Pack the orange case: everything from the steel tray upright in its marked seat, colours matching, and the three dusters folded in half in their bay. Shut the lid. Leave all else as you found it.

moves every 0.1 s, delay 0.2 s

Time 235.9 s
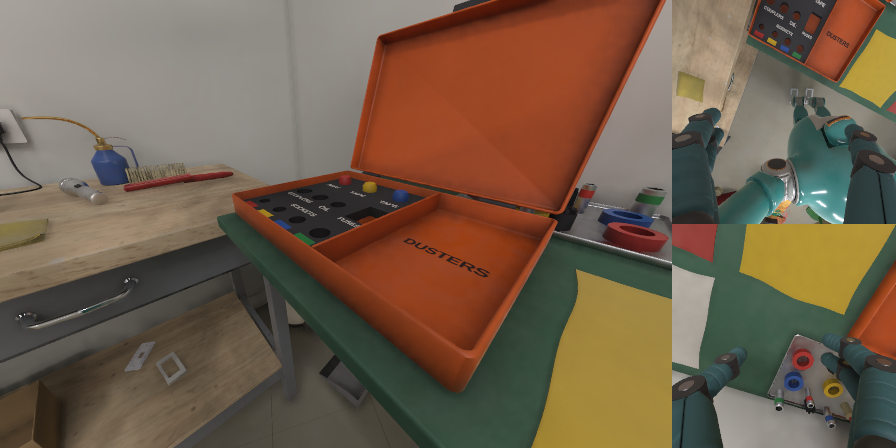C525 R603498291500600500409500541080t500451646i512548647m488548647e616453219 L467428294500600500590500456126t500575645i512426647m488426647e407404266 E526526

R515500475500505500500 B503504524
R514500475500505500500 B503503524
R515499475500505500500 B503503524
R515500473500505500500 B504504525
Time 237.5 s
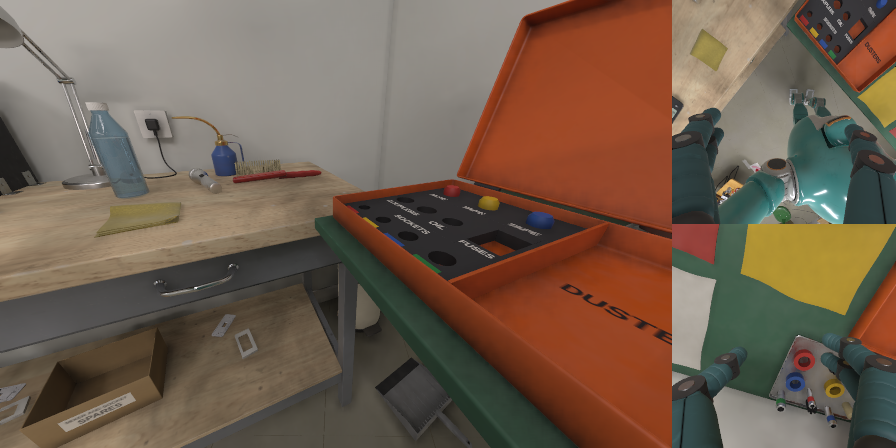C525 R625498244500600500425500567080t500451646i512548647m488548647e621447170 L467428294500600500590500456126t500575645i512426647m488426647e407404267 E526526

R506500472499505500500 B504503524
R507501472500505500500 B504503523
R506500473500504500500 B503504522
R505500474500504500500 B503504522
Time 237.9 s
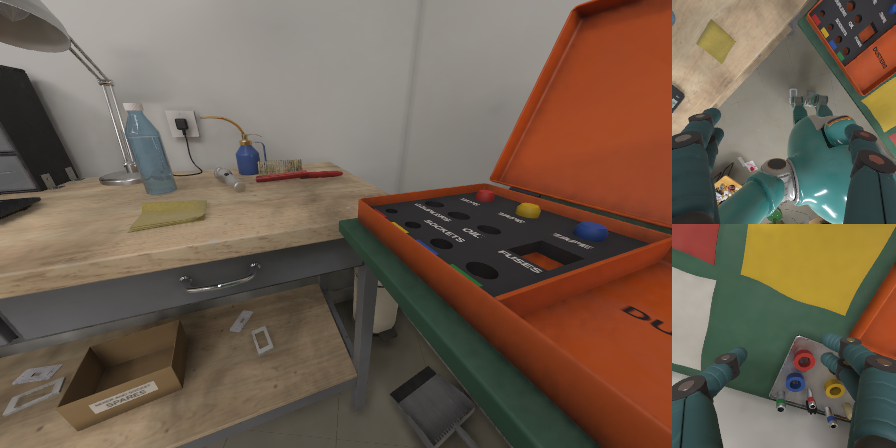C525 R628498232500600500431500572080t500451646i512548647m488548647e617444158 L467428294500600500590500456126t500575645i512426647m488426647e407404266 E526526

R503499474500504500500 B503503521
R504500475500504500500 B503503521
R504501476500504500500 B502503520
R503500476500504500500e487497482 B502503520
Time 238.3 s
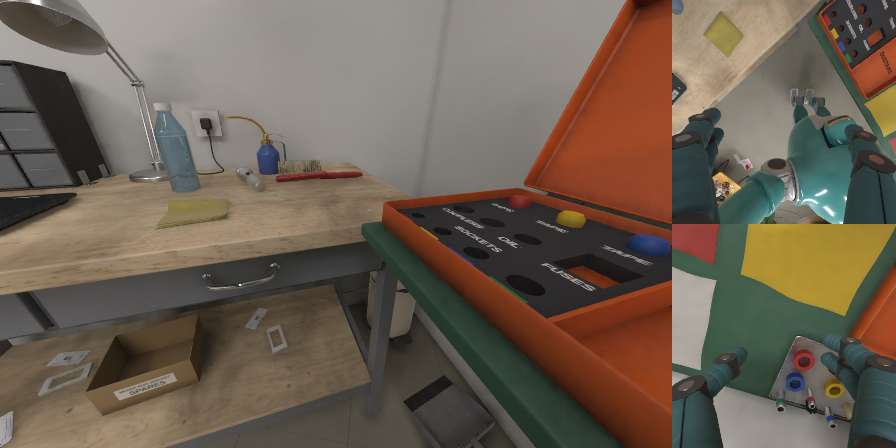C525 R631498220500600500435500576080t500451646i512548647m488548647e611440148 L467428294500600500590500456126t500575645i512426647m488426647e407404266 E526526

R502499477500504500500 B503502519
R502500478500504500500 B503502518
R502501480499504500500 B502502517
R502500480500503500500 B502503516
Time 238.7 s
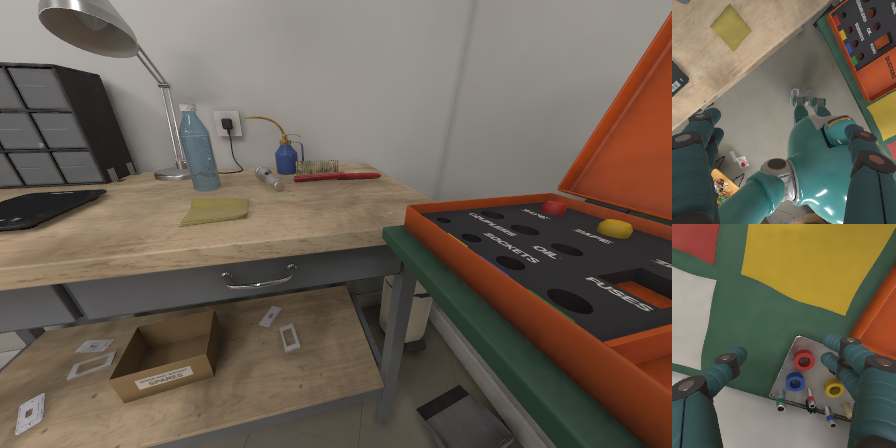C525 R632498210500600500440500580080t500451646i512548647m488548647e605438140 L467428294500600500590500456126t500575645i512426647m488426647e407404266 E526526

R501499481500503500500 B502503515
R500499482500503500500 B502502515
R500500484500503500500 B502502514
R501501484500503500500 B502502513
